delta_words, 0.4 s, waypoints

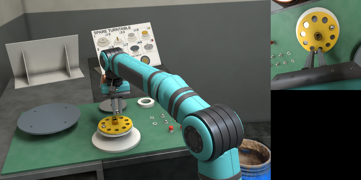R -105 589 1122, 1 100 0, -98 1 -19, 14. Camera 701, -2 41 91, 100 5 0

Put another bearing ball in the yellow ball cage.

R left 59 down 12 near 42 tipaway 0 close 14
